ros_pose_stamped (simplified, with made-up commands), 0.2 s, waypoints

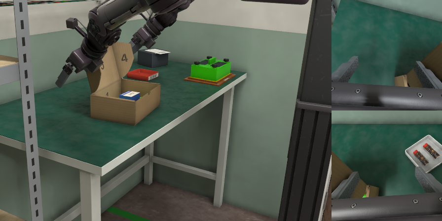R 584 -169 159, 65 26 -71, 19 -96 -18, 109. L 577 194 159, 65 -25 -72, -16 -97 19, 110. Base. Camera -68 1155 458, 32 -89 -33, -93 -36 4
right_pose: {position: {x: 0.5842, y: -0.1691, z: 0.1587}, orientation: {x: -0.924, y: -0.055, z: -0.358, w: 0.121}}
right_gripper: {position: 0.1094}
left_pose: {position: {x: 0.5772, y: 0.1938, z: 0.1586}, orientation: {x: 0.926, y: -0.038, z: 0.357, w: 0.118}}
left_gripper: {position: 0.1096}
base: {forward: 0.0000, left: 0.0000, turn_left: 0.000}

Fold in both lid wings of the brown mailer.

right_pose: {position: {x: 0.5846, y: -0.1560, z: 0.1578}, orientation: {x: -0.924, y: -0.055, z: -0.358, w: 0.120}}
right_gripper: {position: 0.1098}
left_pose: {position: {x: 0.5779, y: 0.1813, z: 0.1587}, orientation: {x: 0.926, y: -0.037, z: 0.357, w: 0.117}}
left_gripper: {position: 0.1099}
base: {forward: -0.0001, left: 0.0000, turn_left: 0.000}
